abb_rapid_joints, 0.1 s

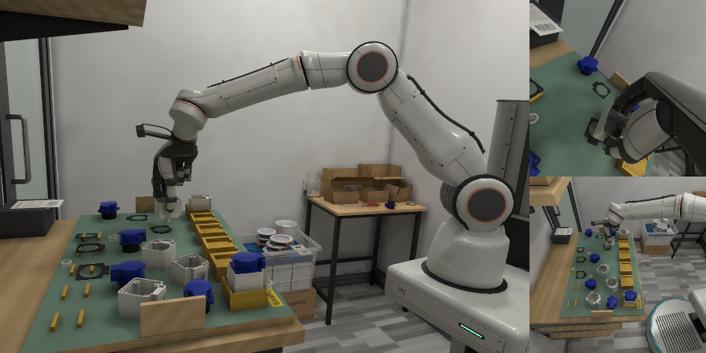R joints 39 37 73 -53 58 56, 584 -544 100, 2 0 -100, -1 -100 0, 52, tips 21 29 177, 34 101 178, 9 102 178, -14 59 80, -31 59 73. Torso joints 471. Base. Camera 835 445 380, -48 -85 -19, -87 48 5
MoveAbsJ [39.4,37.4,73.1,-52.9,58.3,55.7], vmax, fine, tool0;
g_MoveTo 51.7;
Set_thumb [20.8,28.6,176.5];
Set_index [33.7,101.1,178.3];
Set_middle [8.6,102.2,177.6];
Set_ring [-14.2,58.9,80.4];
Set_little [-30.9,59.1,72.8];
Set_torso [470.6];
Set_base [0.0,0.0,0.0];

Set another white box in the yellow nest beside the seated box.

MoveAbsJ [40.9,30.1,83.7,-55.4,58.9,61.1], vmax, fine, tool0;
g_MoveTo 37.0;
Set_thumb [22.2,46.8,173.5];
Set_index [32.6,91.2,176.3];
Set_middle [8.2,94.5,175.6];
Set_ring [-14.2,60.4,80.0];
Set_little [-30.2,59.0,72.9];
